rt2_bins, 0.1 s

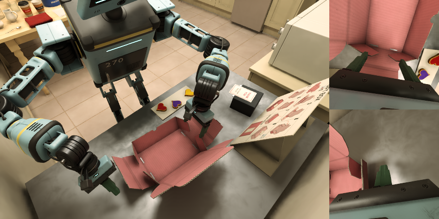R 645 -291 880, 53 24 -81, 13 -97 -20, 0. L 584 92 892, 0 -15 -99, -100 -6 1, 89. Base. Camera 913 -232 1555, -55 32 -77, 53 85 -3

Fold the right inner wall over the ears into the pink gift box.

0 127 136 128 128 128 128 255 128 127 126 128 128 128 51 128 128 128
